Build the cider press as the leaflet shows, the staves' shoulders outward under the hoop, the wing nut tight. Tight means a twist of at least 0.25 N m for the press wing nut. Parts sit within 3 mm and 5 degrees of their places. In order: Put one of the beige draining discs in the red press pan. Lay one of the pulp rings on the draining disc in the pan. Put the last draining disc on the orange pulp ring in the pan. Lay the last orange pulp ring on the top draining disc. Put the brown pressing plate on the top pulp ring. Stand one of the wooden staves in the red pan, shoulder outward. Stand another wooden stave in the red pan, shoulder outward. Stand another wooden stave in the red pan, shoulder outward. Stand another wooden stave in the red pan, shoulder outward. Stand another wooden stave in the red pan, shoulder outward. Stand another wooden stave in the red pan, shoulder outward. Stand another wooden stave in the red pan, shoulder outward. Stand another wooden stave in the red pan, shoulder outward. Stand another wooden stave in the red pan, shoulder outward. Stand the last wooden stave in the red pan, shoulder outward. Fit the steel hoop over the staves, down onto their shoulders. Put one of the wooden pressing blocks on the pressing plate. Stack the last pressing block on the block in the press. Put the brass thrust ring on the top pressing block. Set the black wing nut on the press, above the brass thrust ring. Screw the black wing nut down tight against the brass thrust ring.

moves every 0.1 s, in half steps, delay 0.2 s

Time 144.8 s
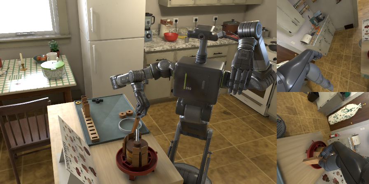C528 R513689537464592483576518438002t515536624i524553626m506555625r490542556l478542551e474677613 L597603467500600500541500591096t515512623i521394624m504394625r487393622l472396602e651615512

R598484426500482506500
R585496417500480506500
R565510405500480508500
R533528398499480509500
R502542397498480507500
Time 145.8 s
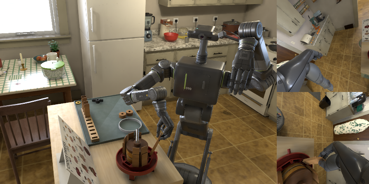C528 R532696497460588474588528461002t515536624i524553626m506555625r490542556l478542551e493677576 L597603467500600500541500591096t515512623i521394624m504394625r487393622l472396602e651615512

hold
Rt505523491i496488495m500490495r500501500
hold
hold
R499498504
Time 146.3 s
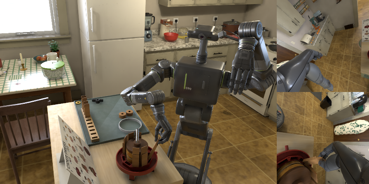C528 R531697495461588473588527462002t515536624i523553626m507554625r490542556l478542551e493677576 L597603467500600500541500591096t515512623i521394624m504394625r487393622l472396602e651615512

R497498505
hold
hold
hold
R493506504501502496500
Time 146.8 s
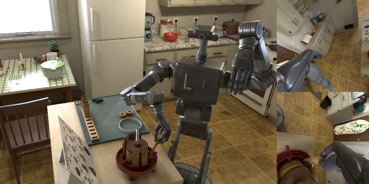C528 R530697496461588473588527462002t515536624i523553626m507554625r490543556l478542551e493678577 L597603467500600500541500591096t515512623i521394624m504394625r487393622l472396602e651615512

R487514506500504494500
R485518507500504494500
R492514507
R495512506
R499510503
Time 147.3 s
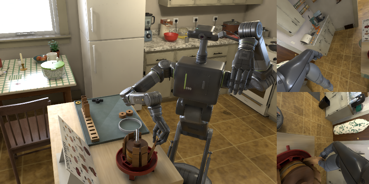C528 R528701497464589474588524460002t515536624i523553626m507554625r490543556l478542551e492680579 L597603467500600500541500591096t515512623i521394624m504394625r487393622l472396602e651615512

R503510501
R503506503
R506502506
R509500508
R513500507
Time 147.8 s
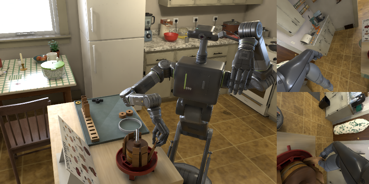C528 R528703497464589474588524460002t515536624i523553626m507554625r490543556l478542551e492681580 L597603467500600500541500591096t515512623i521394624m504394625r487393622l472396602e651615512

R511500507499500498500
R495496504500502487500t503523491i498488495
R475494501503504476500
R461496497503504470500
R460500498503502468500
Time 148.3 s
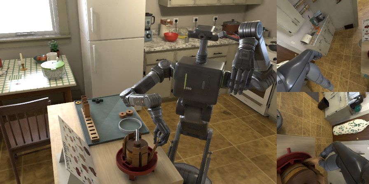C528 R528703497470592475589518459002t515536624i524553626m507554625r490543556l478542551e491682581 L598603467500600500541500591096t515512623i521394624m504394625r487393622l472396602e651615512

R461502497503502470500
R468504497502500474500
R477510499501500483500
R485514500501500491500i497489496
R494514502
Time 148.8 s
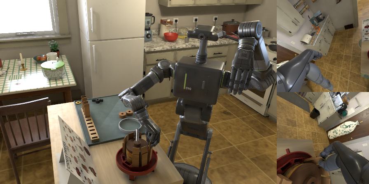C528 R521705497491597477591498458002t515536624i524553626m507554625r490543556l478542551e489685585 L597603467500600500541500591096t515512623i521394624m504394625r487393622l472396602e651615512

R498512501
hold
hold
hold
R501502502t502517494i499491497m499493496
R501504502t501506498i500497499m499497499
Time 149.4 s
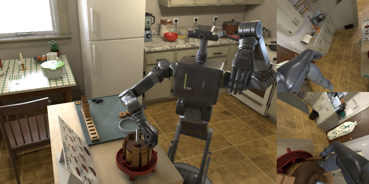C528 R520707496493597477591497458003t515536624i524554626m507554625r490543556l478542551e490686586 L597603467500600500541500591096t515512623i521394624m504394625r487393622l472396602e651615512

Rt500499500i500501500m500501500
Rt500499500i499501500m500501500
Rt500499500i499502500m500502500
Rt500498500i499502500m500502500
Rt500495500i500507500m500506500r500499501l500499501
R501492504t500492500i500511499m500509500r500499504
R501470504t500495500i500509499l501498505
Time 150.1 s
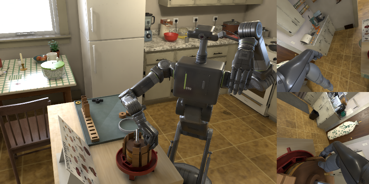C528 R520708496493597478591497458010t515532625i523557626m507558625r490542556l478542551e490687586 L597603467500600500541500591096t515512623i521394624m504394625r487393622l472396602e651615512

R499444504t500498500i500505499r500499507l501499504
R492436521498502501500m499501500l501498504
R481446546500506500500r500499505l501498503
R466468580500512500500i500499500r500500502l501499503
R452486603500516500500r500500502
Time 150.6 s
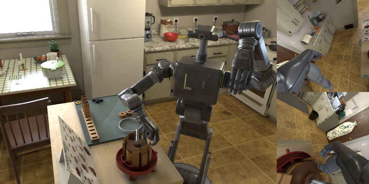C528 R518698500492597477590497457023t515528625i523566625m506565625r490540564l479538557e487683587 L597603467500600500541500591096t515512623i521394624m504394625r487393622l472396602e651615512

R444498616500518500500e444502618
R439498615500518500500l500501501
R436498610501516502500
R432500605501516502500
R425500603503518501500
